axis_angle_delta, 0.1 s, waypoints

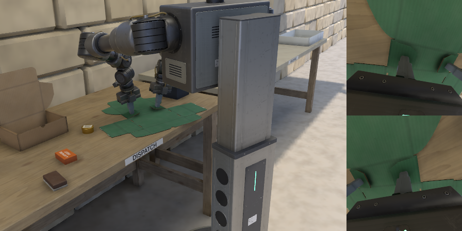R 583 -85 25, 14 17 -98, -2 -98 -18, 0. L 585 71 25, 14 -18 -97, -2 -98 17, 0. Base. Camera -861 831 645, 76 -53 -37, -58 -81 -3

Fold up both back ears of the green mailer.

right position: -0.9 -0.3 5.6; rotation: -0.98 -0.18 0.09 0.5; gripper: 0.0
left position: -0.8 0.3 5.6; rotation: -0.36 -0.93 -0.01 0.1
base: 0.0 0.0 0.0
